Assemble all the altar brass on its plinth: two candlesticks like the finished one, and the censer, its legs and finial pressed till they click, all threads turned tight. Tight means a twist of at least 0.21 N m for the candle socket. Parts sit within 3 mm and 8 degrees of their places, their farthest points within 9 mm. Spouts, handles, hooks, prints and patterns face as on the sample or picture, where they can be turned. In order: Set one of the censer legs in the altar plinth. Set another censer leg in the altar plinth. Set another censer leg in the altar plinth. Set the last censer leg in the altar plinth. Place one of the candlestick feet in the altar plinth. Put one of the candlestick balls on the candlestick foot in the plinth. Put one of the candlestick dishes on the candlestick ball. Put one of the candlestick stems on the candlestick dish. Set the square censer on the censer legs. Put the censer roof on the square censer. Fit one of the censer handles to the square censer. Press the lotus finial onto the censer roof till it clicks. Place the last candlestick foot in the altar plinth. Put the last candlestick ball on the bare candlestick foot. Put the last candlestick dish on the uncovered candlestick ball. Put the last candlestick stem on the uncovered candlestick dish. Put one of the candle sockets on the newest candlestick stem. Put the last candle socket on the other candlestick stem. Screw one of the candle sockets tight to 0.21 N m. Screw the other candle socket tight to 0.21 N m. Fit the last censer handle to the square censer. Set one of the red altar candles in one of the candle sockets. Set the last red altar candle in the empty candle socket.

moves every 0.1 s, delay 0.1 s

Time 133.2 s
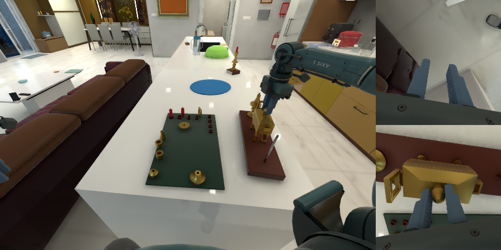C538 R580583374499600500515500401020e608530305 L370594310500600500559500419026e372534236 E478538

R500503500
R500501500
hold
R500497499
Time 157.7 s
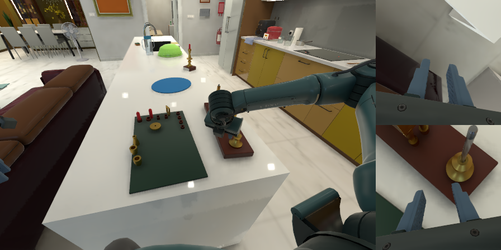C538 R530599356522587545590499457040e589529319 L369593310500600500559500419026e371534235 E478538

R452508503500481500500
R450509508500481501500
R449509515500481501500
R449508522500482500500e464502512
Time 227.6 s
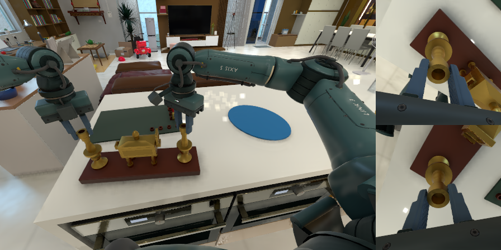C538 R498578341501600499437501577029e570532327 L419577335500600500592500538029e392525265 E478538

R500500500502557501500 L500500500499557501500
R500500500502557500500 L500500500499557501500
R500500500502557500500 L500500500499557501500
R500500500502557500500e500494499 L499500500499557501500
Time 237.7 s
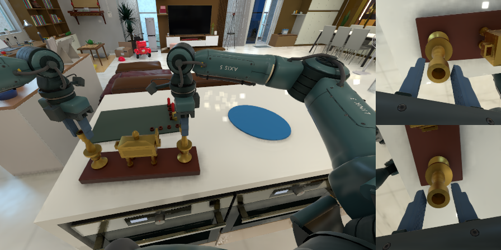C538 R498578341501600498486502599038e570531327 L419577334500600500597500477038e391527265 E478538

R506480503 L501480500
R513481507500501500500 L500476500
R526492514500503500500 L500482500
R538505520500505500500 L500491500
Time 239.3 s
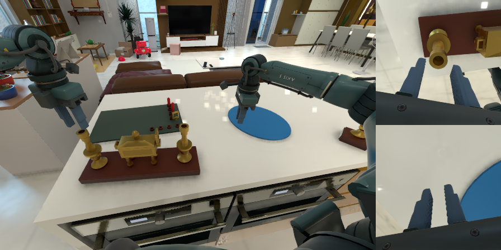C538 R557592372499600499510501600019e601539312 L419567334500600500597500477038e393523265 E478538

R512505506
hold
hold
hold
hold
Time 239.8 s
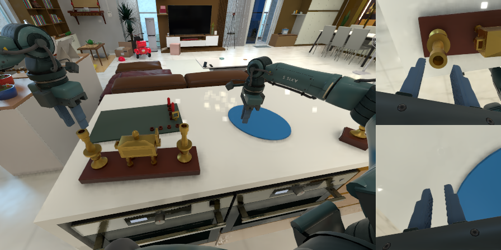C538 R561594374499600499511501599019e601540312 L419567334500600500597500477038e393523265 E478538

B500500501
B499498506
B497495516
B496491529
B494487541
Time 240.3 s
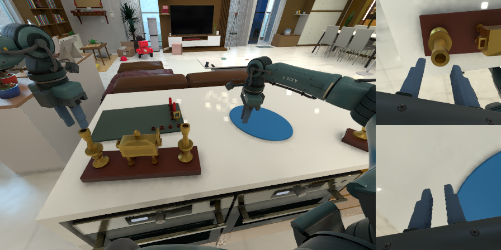C538 R561594373499600499511501599019e601540313 L419568334500600500597500477038e393523263 E478538

R500500501 B493483552
B491481561
B491479568
B490477574
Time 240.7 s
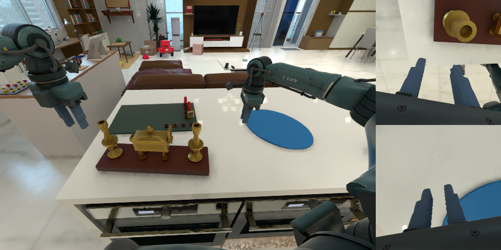C538 R561594374499600499511501599019e601540312 L419567334500600500597500477038e393523265 E478538

B490475578
B489474580
B490475579
B490476577
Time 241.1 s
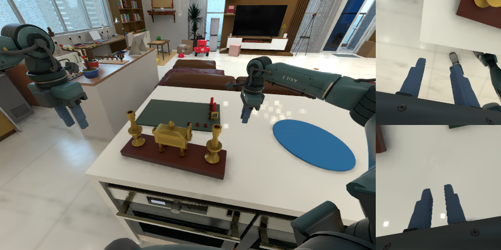C538 R561594374499600499511501599019e601540312 L419567334500600500597500477038e393523265 E478538

B491477573
B491479566
B492482559
B493485549
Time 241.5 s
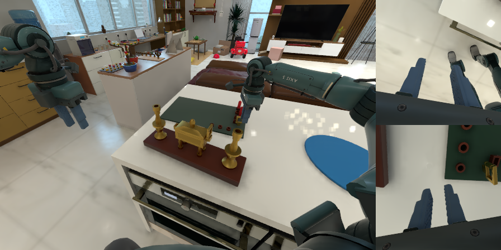C538 R561594374499600499511501599019e600540314 L419567334500600500597500477038e393523263 E478538

B494488539
B496492526
B498496514
hold
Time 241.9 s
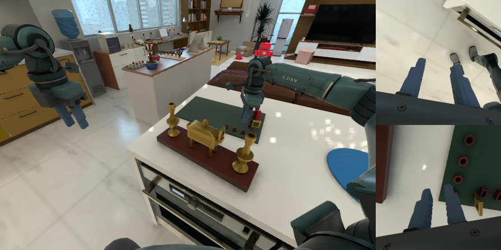C538 R561594374499600499511501599019e601540312 L419567334500600500597500477038e392523265 E478538

hold
hold
hold
hold
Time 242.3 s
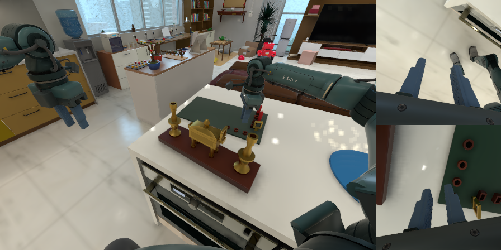C538 R561594374499600499511501599019e601540312 L419567334500600500597500477038e393523265 E478538

R508503504500501500500
R517506510500502500500
R529510517500503500500
R536512522500503500500
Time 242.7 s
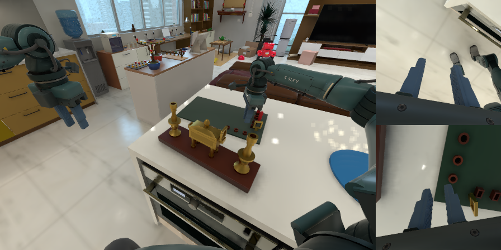C538 R567596378499600499514501599019e601541312 L419567334500600500597500477038e393523265 E478538

R541514525501504499500
R540514524501504499500
R533511519501503500500
R523507513500502500500
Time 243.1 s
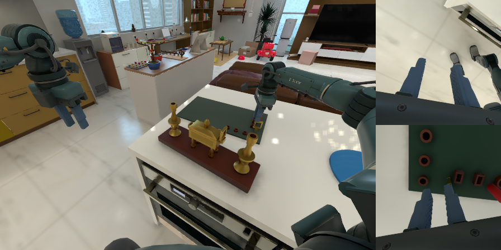C538 R585602387499600499519501598019e598543314 L419567334500600500597500477038e393523265 E478538

R511503507
hold
hold
hold
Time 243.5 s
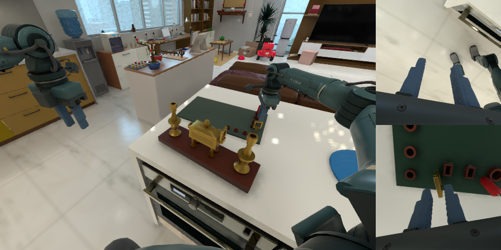C538 R586602389499600499520501598019e597543315 L419567334500600500597500477038e393523265 E478538

R500509501501501499500
R500517501
R500519500
R500514500
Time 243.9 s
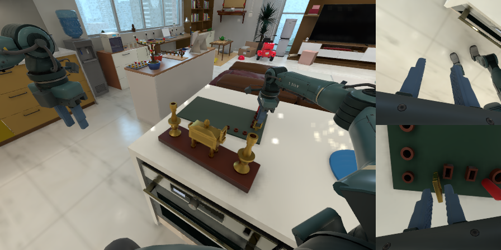C538 R587608389500600500520500598019e597545315 L419567334500600500597500477038e393523265 E478538

R499507500
R499502500
hold
R500500500500500500481
hold
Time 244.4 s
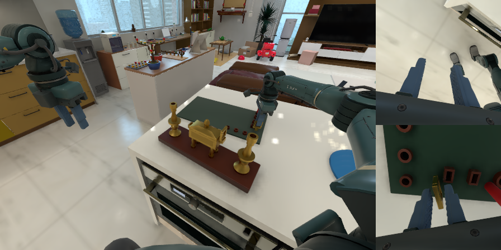C538 R586609389500600500520500598019e596546315 L419567334500600500597500477038e393523265 E478538

hold
hold
hold
hold
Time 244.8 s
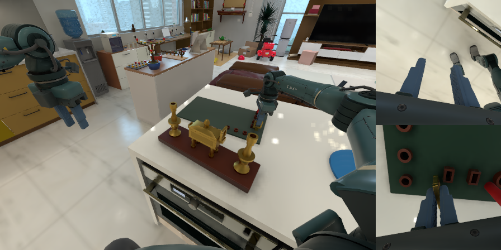C538 R586609389500600500520500598006e596546315 L419567334500600500597500477038e393523265 E478538

R500499500
R500493500
R499484499
R492473497500497500500
R483467494500493500500
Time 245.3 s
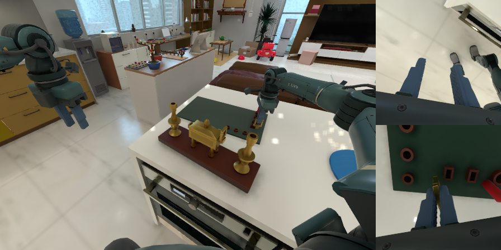C538 R585603388500600500519500598006e597544315 L419567334500600500597500477038e393523265 E478538

R471469490500488500500
R461475487500485500500
R454480485500483501500e498489501
R453481485499482501500e494490504
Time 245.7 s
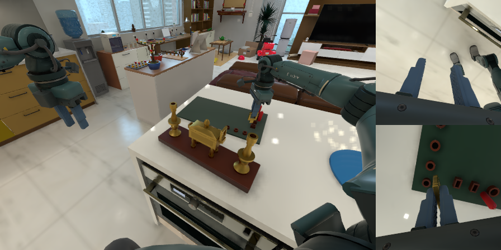C538 R570592383500600501498499600006e598539314 L419567334500600500597500477038e393523265 E478538

R454482485499481500500
R454482485500481500500
R453482485500482500500
R454481485500483500500
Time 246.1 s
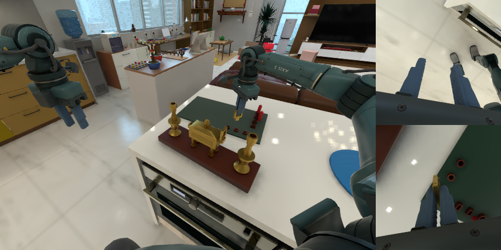C538 R550585377500600500472500596006e594537317 L419567334500600500597500477038e393523265 E478538

R454481485500482501500
R455482485500482501500
R455482485500482500500
R453481485500482500500
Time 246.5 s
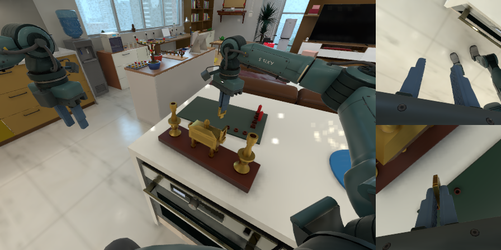C538 R531577371499600501447499585006e585534322 L419567334500600500597500477038e393523265 E478538

R453482485500482500500
R454485485500482500500e472489509
R459494486500483500500
R465503488499486500500
